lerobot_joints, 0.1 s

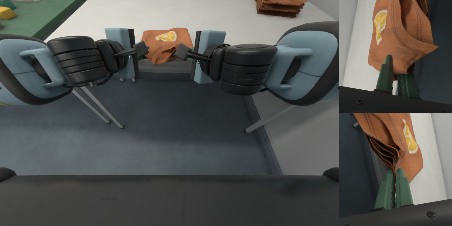R joints 137 38 -95 129 -153 69 6, 592 -57 836, 85 34 -40, 43 -3 90, 4. L joints 122 44 -79 126 -150 63 -13, 610 79 831, 82 -40 -41, -44 2 -90, 8. Torso joints 178. Base. Head 0 60. Camera 253 0 1053, 50 0 -87, 0 -100 0
{"right_j1.pos": 136.8, "right_j2.pos": 38.3, "right_j3.pos": -95.2, "right_j4.pos": 128.9, "right_j5.pos": -153.2, "right_j6.pos": 68.6, "right_j7.pos": 5.7, "right_grip.pos": 4, "left_j1.pos": 121.7, "left_j2.pos": 43.6, "left_j3.pos": -79.1, "left_j4.pos": 126.2, "left_j5.pos": -149.9, "left_j6.pos": 62.8, "left_j7.pos": -13.0, "left_grip.pos": 8, "t1.pos": 178.4, "forward.pos": 0.0, "left.pos": 0.0, "turn_left.pos": 0.0, "pan.pos": 0.0, "tilt.pos": 60.2}

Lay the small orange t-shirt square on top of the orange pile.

{"right_j1.pos": 140.0, "right_j2.pos": 38.2, "right_j3.pos": -93.3, "right_j4.pos": 127.0, "right_j5.pos": -145.5, "right_j6.pos": 67.5, "right_j7.pos": 3.2, "right_grip.pos": 1, "left_j1.pos": 125.1, "left_j2.pos": 43.2, "left_j3.pos": -78.3, "left_j4.pos": 124.6, "left_j5.pos": -143.4, "left_j6.pos": 63.3, "left_j7.pos": -14.7, "left_grip.pos": 7, "t1.pos": 177.8, "forward.pos": 0.1, "left.pos": 0.0, "turn_left.pos": 0.0, "pan.pos": 0.0, "tilt.pos": 60.2}
